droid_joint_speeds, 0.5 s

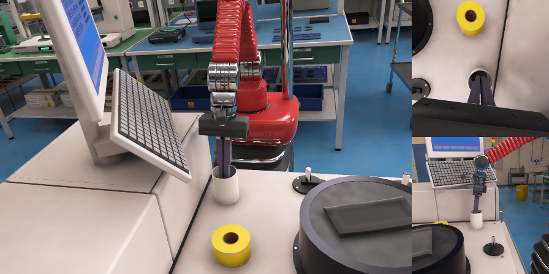R joints -5 28 91 -5 53 8, 654 34 93, 16 -6 -99, 0 -100 6, 4. Camera 1410 266 664, -82 -29 -49, -27 96 -13

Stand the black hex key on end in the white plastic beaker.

[0.00, 0.00, 0.00, 0.00, 0.00, 0.00, 0.86]
